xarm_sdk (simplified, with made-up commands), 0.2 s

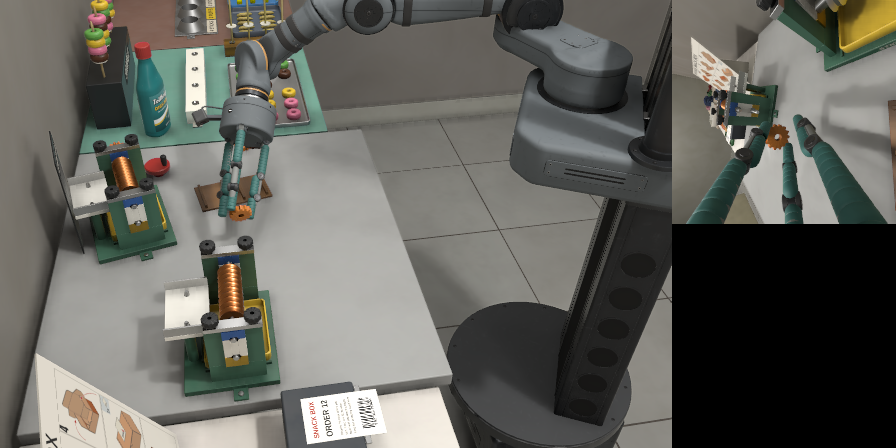R 607 297 75, -16 81 -56, 91 -10 -40, 42. Base. Camera 139 1141 821, 24 -73 -64, -95 -31 0
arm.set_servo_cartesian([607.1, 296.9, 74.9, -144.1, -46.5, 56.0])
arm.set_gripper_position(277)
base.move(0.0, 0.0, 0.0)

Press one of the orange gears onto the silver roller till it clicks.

arm.set_servo_cartesian([596.9, 343.4, 70.0, -126.2, -53.1, 38.0])
arm.set_gripper_position(236)
